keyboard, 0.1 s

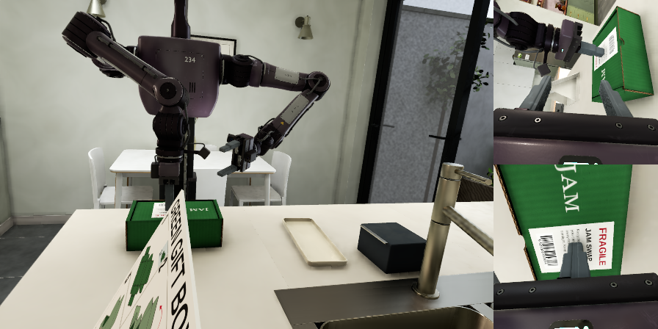R -182 300 767, 0 100 0, 21 0 -98, 0. L -57 204 903, -57 17 -80, -5 97 24, 69. Base. Camera 388, 1 22 97, 100 -7 0

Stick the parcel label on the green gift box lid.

R> r5 w1
